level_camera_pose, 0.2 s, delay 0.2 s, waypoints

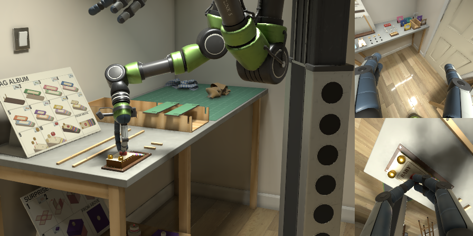R -185 484 1576, 0 100 0, -30 0 95, 0, tips 0 -8 145, 12 6 145, -12 7 146. L -141 24 1008, -73 57 -38, -47 -1 88, 126, tips 0 75 145, 12 -74 147, -12 -74 147. Base. Camera 547, 0 24 97, 100 0 0
R454621644500600500470500595000t500500500i500500500m500500500 L465506502427557462453499588126t500500500i500500500m500500500 B500500500

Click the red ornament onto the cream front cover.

R454623644t500500501m500500499 L465506502427557462453498588126
